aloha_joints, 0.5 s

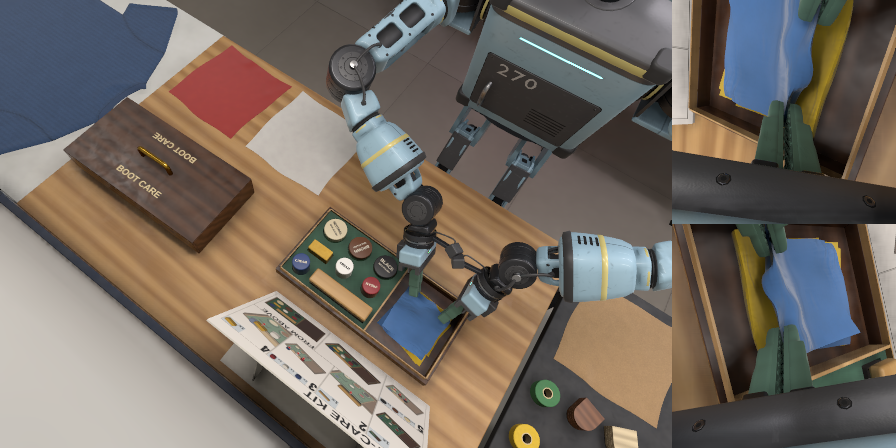R joints 97 20 -105 89 -137 41 0, 575 14 45, 51 41 -76, 84 -7 54, 3. L joints 108 28 -118 94 52 -42 -8, 588 101 46, 51 -22 -83, -84 7 -54, 4. Torso joints 465. Base. Camera 926 -31 969, -37 -19 -91, -56 82 6
[1.882, 0.485, -2.053, 1.637, 0.903, -0.732, -0.147, 0.03, 1.689, 0.346, -1.836, 1.558, -2.383, 0.712, 0.007, 0.02, 0.465, 0.000, 0.000, 0.000]

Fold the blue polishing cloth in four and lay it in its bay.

[1.865, 0.492, -2.052, 1.655, 0.866, -0.740, -0.121, 0.05, 1.670, 0.349, -1.833, 1.571, -2.416, 0.720, 0.026, 0.03, 0.465, 0.000, 0.000, 0.000]
